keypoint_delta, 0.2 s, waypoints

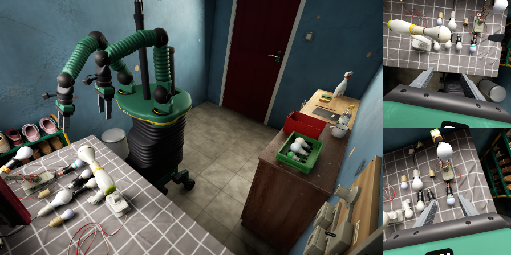R -671 627 854, -23 94 -26, -73 0 68, 60. L -414 510 834, -13 98 -13, -68 1 74, 74. Base. Camera 928, 2 57 82, 100 -4 0

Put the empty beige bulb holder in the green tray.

R497503495502501501502501501 L497503494501499501501499501 B534520503
